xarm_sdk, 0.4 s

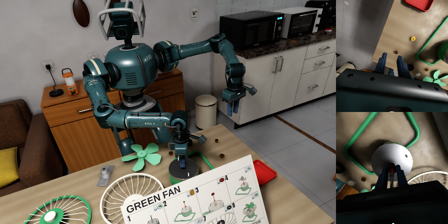R 577 -93 105, 0 0 -100, 77 -64 0, 23. L 549 238 196, 0 0 -100, 1 -100 0, 29. Base. Camera 1121 -482 759, -72 45 -52, 57 81 -9
right.set_servo_cartesian([577.5, -93.0, 104.6, -179.8, -0.2, 50.2])
right.set_gripper_position(179)
left.set_servo_cartesian([548.7, 237.5, 195.8, -179.8, 0.2, 0.5])
left.set_gripper_position(220)
base.move(0.0, 0.0, 0.0)

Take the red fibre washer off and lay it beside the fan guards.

right.set_servo_cartesian([577.6, -93.1, 169.1, -179.8, -0.2, 50.1])
right.set_gripper_position(0)
base.move(-0.1, 0.0, 0.0)
